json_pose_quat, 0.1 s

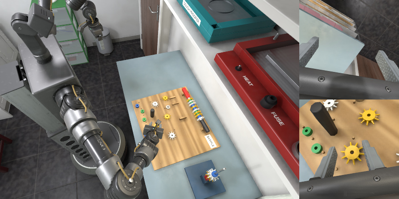R 418 -386 59, 55 53 -64, 69 -72 0, 49. L 349 190 334, 0 0 -100, 0 100 0, 110. Base. Camera 144 -731 1017, 30 46 -83, 84 -54 1
{"right": {"position": [0.418, -0.386, 0.059], "rotation": [0.158, -0.842, -0.337, -0.391], "gripper": 0.049}, "left": {"position": [0.349, 0.190, 0.334], "rotation": [0.000, 0.000, -1.000, 0.000], "gripper": 0.110}, "base": [0.000, 0.000, 0.000]}

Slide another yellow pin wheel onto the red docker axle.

{"right": {"position": [0.420, -0.386, 0.054], "rotation": [0.158, -0.842, -0.336, -0.391]}, "left": {"position": [0.350, 0.190, 0.334]}}
